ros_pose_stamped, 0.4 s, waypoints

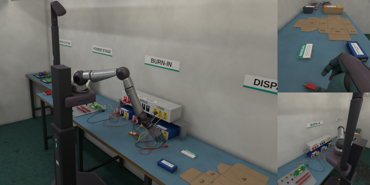R 425 -574 71, 55 -14 -82, -24 -97 0, 15, tips 15 26 124, 15 68 125, 6 43 74, -10 40 66, -22 39 60. Base. Camera -727 -1516 887, 65 70 -29, 74 -67 5
pose: {position: {x: 0.4246, y: -0.5736, z: 0.0712}, orientation: {x: 0.948, y: -0.116, z: 0.296, w: 0.037}}
gripper: {position: 0.0147}
thumb: {thumb_x: 0.0145, thumb_y: 0.0261, thumb_z: 0.1242}
index: {index_x: 0.0152, index_y: 0.0682, index_z: 0.1252}
middle: {middle_x: 0.0065, middle_y: 0.0432, middle_z: 0.0736}
ring: {ring_x: -0.0100, ring_y: 0.0405, ring_z: 0.0661}
little: {little_x: -0.0215, little_y: 0.0388, little_z: 0.0597}
base: {forward: 0.0000, left: 0.0000, turn_left: 0.000}

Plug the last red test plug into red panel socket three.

pose: {position: {x: 0.4269, y: -0.5745, z: 0.0563}, orientation: {x: 0.947, y: -0.117, z: 0.296, w: 0.038}}
gripper: {position: 0.0150}
thumb: {thumb_x: 0.0141, thumb_y: 0.0258, thumb_z: 0.1241}
index: {index_x: 0.0149, index_y: 0.0680, index_z: 0.1251}
middle: {middle_x: 0.0064, middle_y: 0.0433, middle_z: 0.0733}
ring: {ring_x: -0.0101, ring_y: 0.0404, ring_z: 0.0654}
little: {little_x: -0.0209, little_y: 0.0389, little_z: 0.0591}
base: {forward: 0.0001, left: 0.0000, turn_left: 0.000}
